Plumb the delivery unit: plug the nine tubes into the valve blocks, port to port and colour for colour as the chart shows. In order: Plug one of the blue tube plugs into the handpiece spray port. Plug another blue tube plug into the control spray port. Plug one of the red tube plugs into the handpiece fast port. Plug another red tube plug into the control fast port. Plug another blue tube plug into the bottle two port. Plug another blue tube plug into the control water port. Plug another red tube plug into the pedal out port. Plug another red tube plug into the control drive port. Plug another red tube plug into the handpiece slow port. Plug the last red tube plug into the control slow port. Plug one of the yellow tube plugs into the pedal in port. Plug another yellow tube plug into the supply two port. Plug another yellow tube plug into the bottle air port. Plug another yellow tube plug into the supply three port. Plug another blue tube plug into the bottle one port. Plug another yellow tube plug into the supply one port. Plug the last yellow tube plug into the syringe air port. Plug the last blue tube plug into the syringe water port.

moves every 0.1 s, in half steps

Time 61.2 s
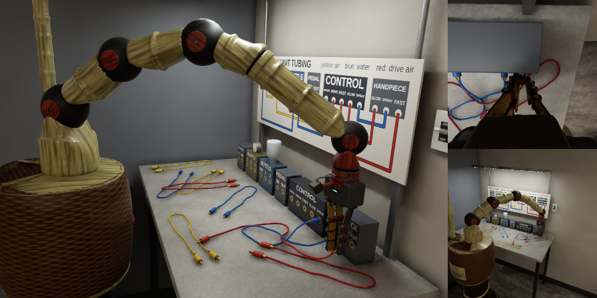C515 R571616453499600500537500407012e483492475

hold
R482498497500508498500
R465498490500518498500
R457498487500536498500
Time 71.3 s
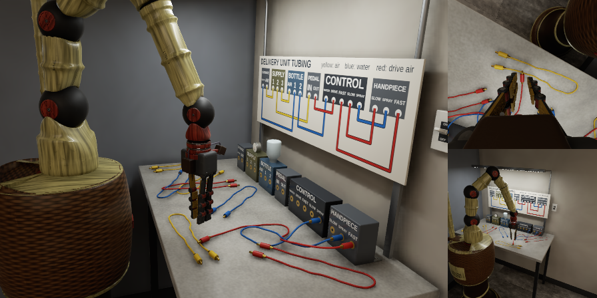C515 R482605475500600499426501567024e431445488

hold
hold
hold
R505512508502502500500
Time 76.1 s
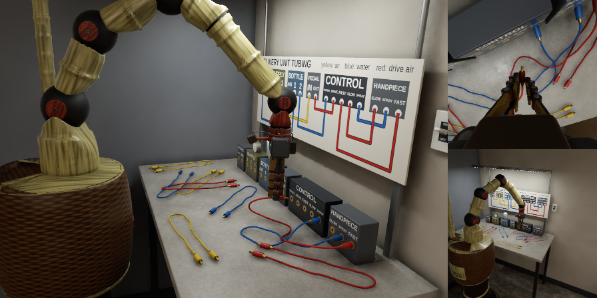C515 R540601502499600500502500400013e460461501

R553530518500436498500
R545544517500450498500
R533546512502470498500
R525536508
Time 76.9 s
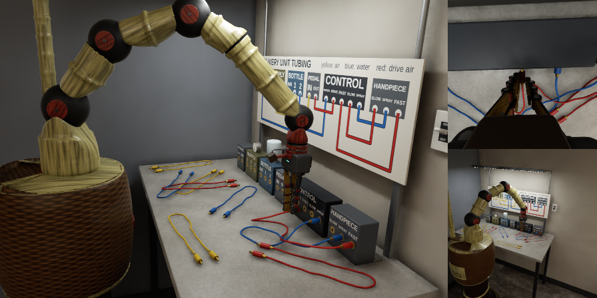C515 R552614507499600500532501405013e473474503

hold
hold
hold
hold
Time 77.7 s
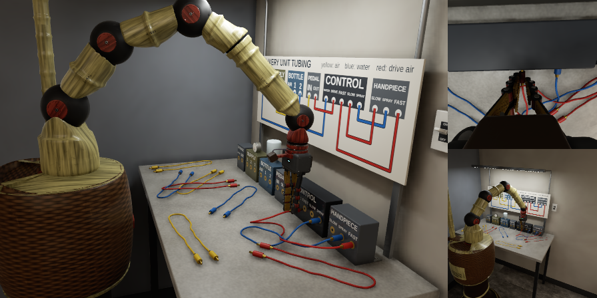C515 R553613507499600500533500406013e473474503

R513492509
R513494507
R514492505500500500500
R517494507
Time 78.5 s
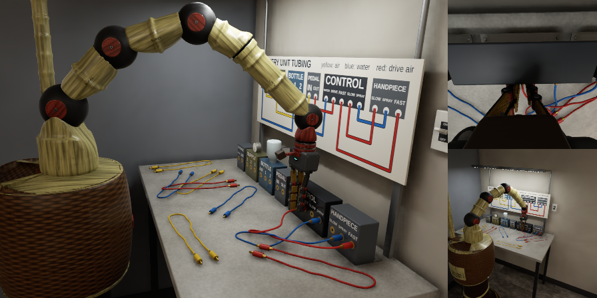C515 R557613509495600498534500406013e477479505

R504496502
R496496500
R494496498
hold
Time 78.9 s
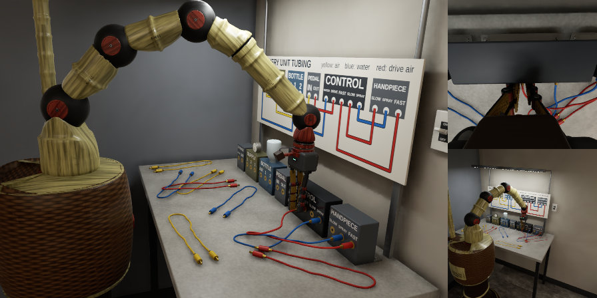C515 R557613509498600499534499406013e476478505

hold
hold
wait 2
R496496500500500500511
hold
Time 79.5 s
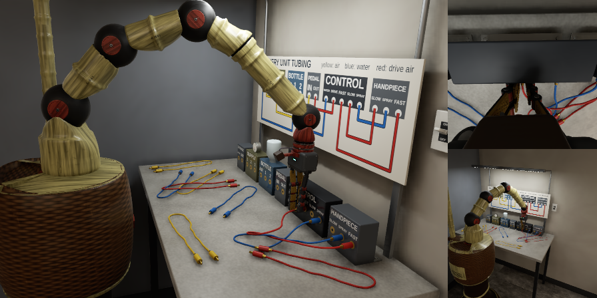C515 R557613509498600499534500406013e476477505

hold
hold
hold
hold
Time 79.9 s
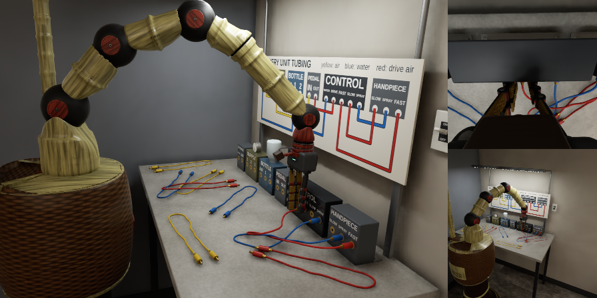C515 R556613508498600499534500406024e476477505

hold
hold
R496484500
R492464499
R480448495
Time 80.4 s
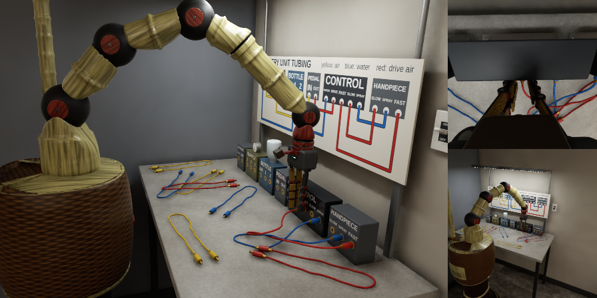C515 R556610508498600499534500406024e474475505

R459444493500502500500
R442454496500520500500
R430470503500548500500
R430486509500568500500
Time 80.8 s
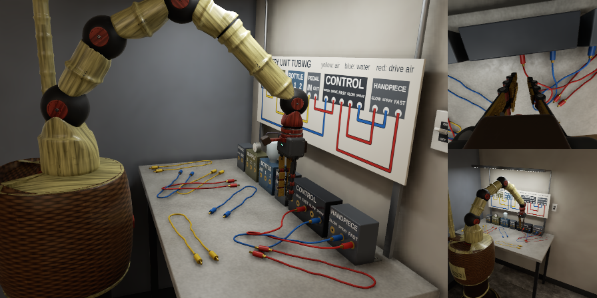C515 R545601507499600499518499402024e465464504

R437494512500576500500
R445496514500576500500
R447498512500576502500
R451498509500578500500
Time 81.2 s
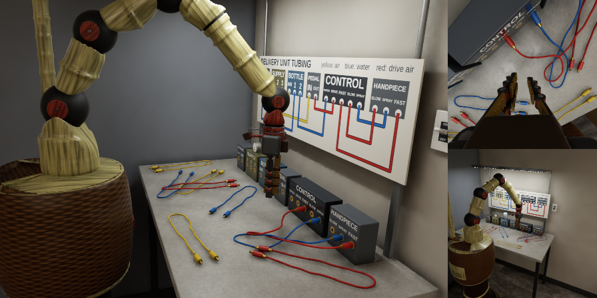C515 R533601510499600500463499407024e458458505

R453498509500578500500
R453498509500576500500
R453498511500576500500
R453500511500578500500
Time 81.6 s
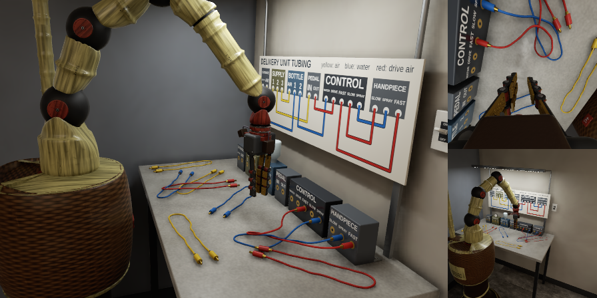C515 R524601512499600500419499442024e453454506

R453502509500578500500
R453502509500576500500
R449504510500576500500
R445506512500576500500
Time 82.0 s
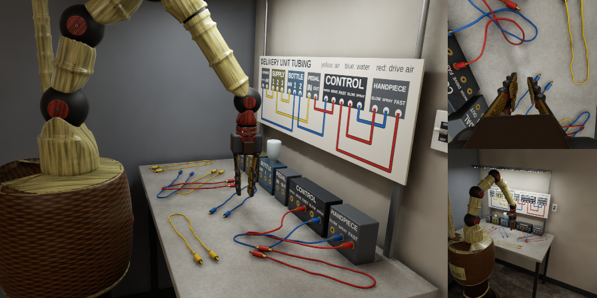C515 R513602514500600500400500495024e447451507

R443506512500574500500
R443506512500564500500
R445508510500548500500
R458506507500530500500
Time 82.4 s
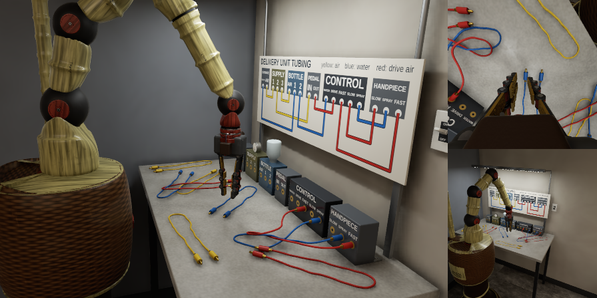C515 R502605517500600499408500540024e442449508

R480502503
hold
hold
hold
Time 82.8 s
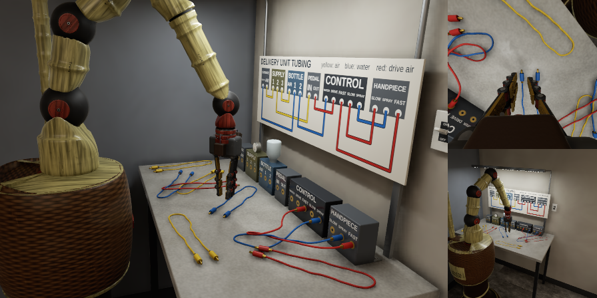C515 R499605517500600499411500545024e441449509

hold
R498496498
R500496496
hold
hold
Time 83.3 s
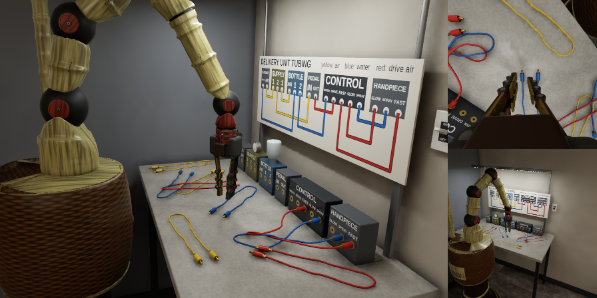C515 R500605517500600499411500545024e441449508

hold
R503512508
R509530515
R514550523
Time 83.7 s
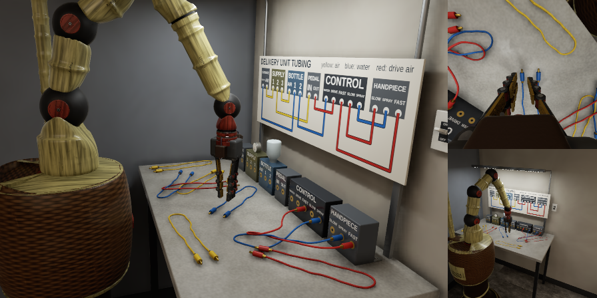C515 R500608519500600499411500545024e444451510

R516560525502502500500
R509556517
R503546508
R498532500
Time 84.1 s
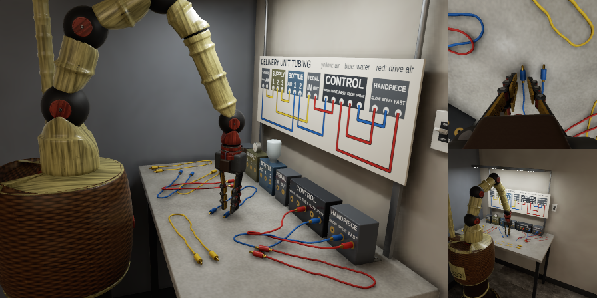C515 R503621523499600500411499546024e453459513

R498522498
R498510498
hold
hold
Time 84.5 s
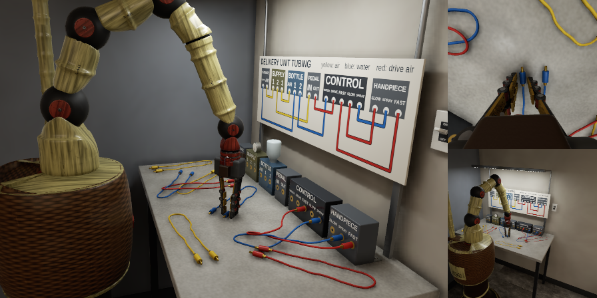C515 R503624522500600500411500546024e455462513

R498496500500500500476
hold
hold
hold
hold
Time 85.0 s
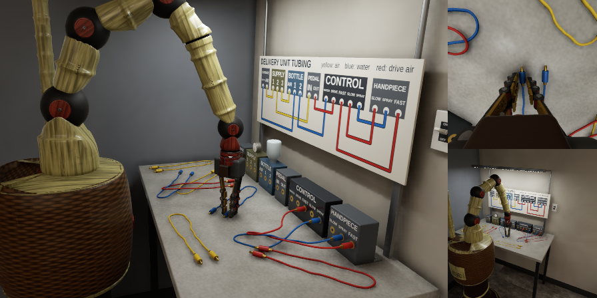C515 R503624523500600500411500546016e455462513

hold
hold
hold
hold
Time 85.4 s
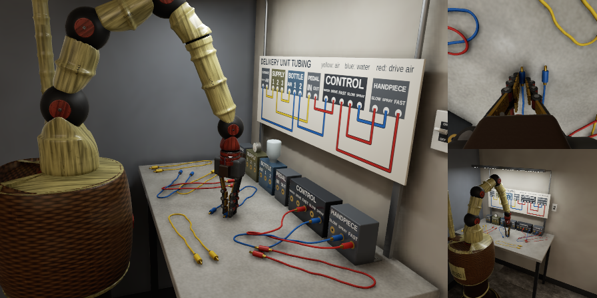C515 R503624523500600500411500546013e455462513

hold
hold
hold
R498476498
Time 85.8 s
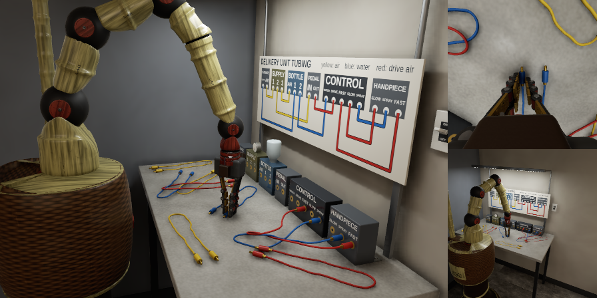C515 R503624523499600500411499546012e455462513

R500452498500496500500
R500428500500478498500
R498418504500456498500
R507422520500438498500
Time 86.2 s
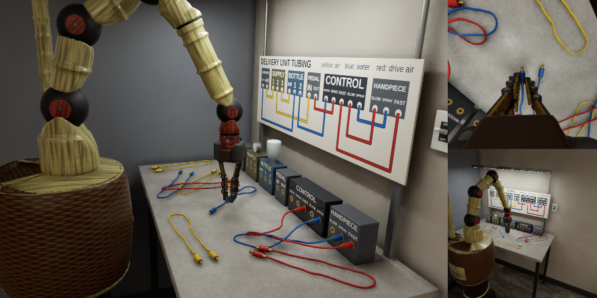C515 R503609523502600500403502525012e446453512

R516440535500428498500
R525464546500422498500
R526480552500422498500
R526488552502422498500
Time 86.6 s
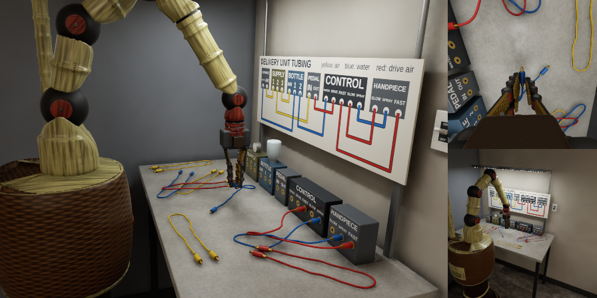C515 R509602534503600501405503469012e443450515

R524492551504422498500
R523494549504422498500
R523494547504424498500
R521494549504424498500
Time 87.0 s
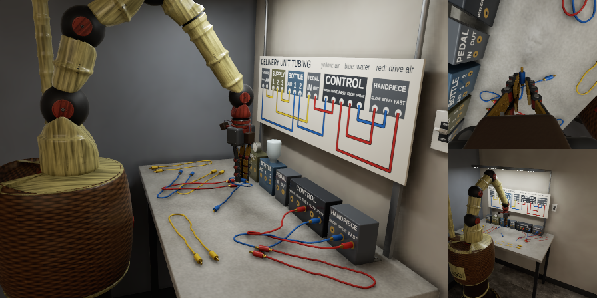C515 R514601544502600504437505423012e446453519

R524492551506422498500
R526494550506422498500
R528496552504422500500
R532502554504422500500
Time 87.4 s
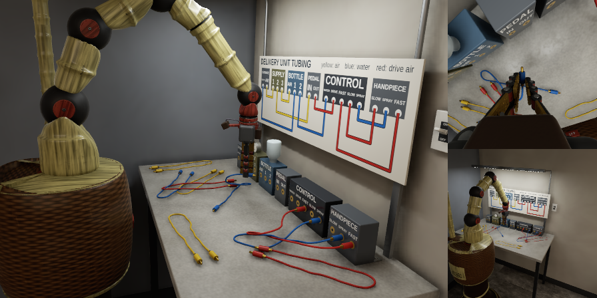C515 R520601556499600507489507401012e450456524

R536510556504426500500
R539528545504438500500
R538540531504452500500
R531542516504472500500
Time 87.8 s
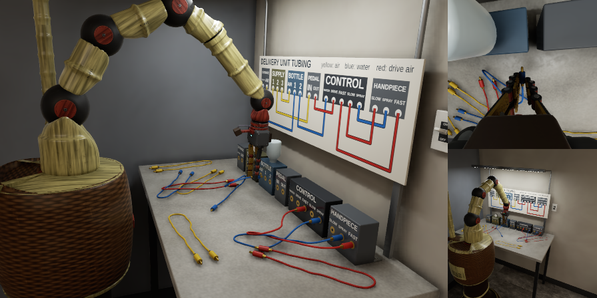C515 R528608565494599508531510405012e459466530

R526534506
R520524503
R514514503
R508504501
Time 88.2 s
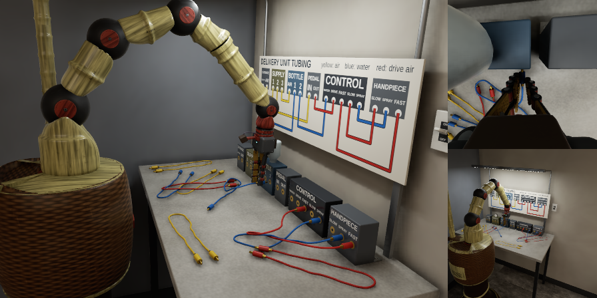C515 R532613567494599509532510406012e464472532

R502500498
hold
hold
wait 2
R504496500500498498500
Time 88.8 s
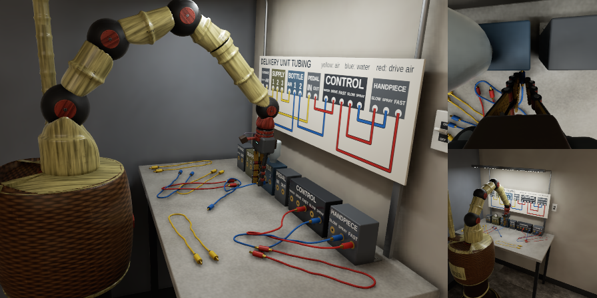C515 R532614567495599509532510406012e464472532

R508494503502496496500
R512492503502498496500
R514492503
R516494503
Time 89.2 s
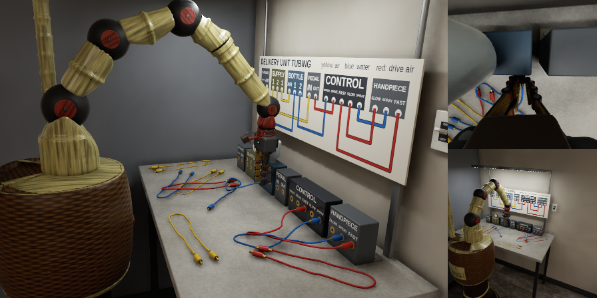C515 R535613568496600509534510406012e465473532

R518496505
R522496504
R526496506
hold
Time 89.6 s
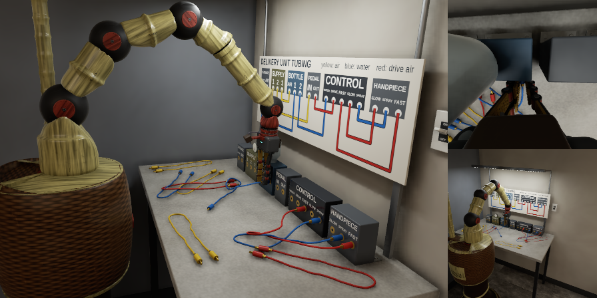C515 R537613568496599509534510406012e467475533

hold
R506494500
R498496496
R496496496
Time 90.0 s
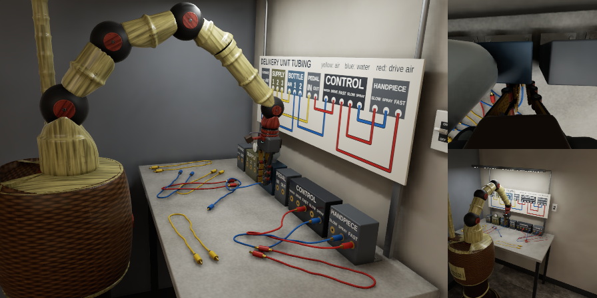C515 R537614569496599509534510406012e467475533

Re506490504
R496494496
hold
hold
